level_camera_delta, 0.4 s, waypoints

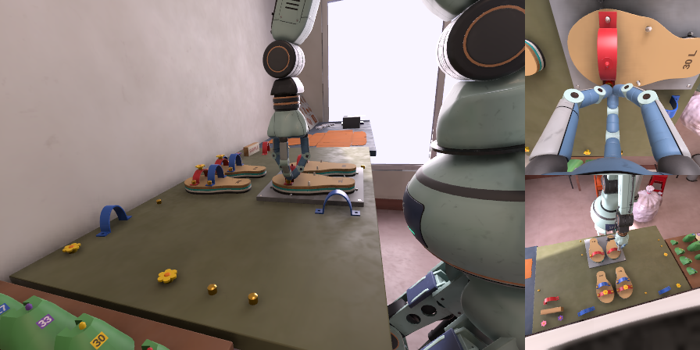R 51 189 613, 0 100 0, 64 1 -77, 1, tips 0 -9 145, 7 4 146, -7 4 146. Base. Camera 254, -2 29 96, 100 8 0

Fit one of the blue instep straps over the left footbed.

R353486466502492516541t500482502i517511501m482510501 B500500500
